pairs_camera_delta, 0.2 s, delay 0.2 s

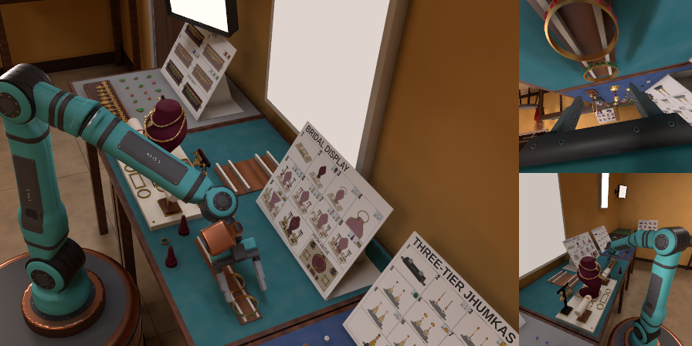R -33 289 1373, 30 94 -14, 89 -23 39, 82. Camera 1125, 6 -80 -60

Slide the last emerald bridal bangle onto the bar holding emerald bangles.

position x=+0 y=+13 z=+9
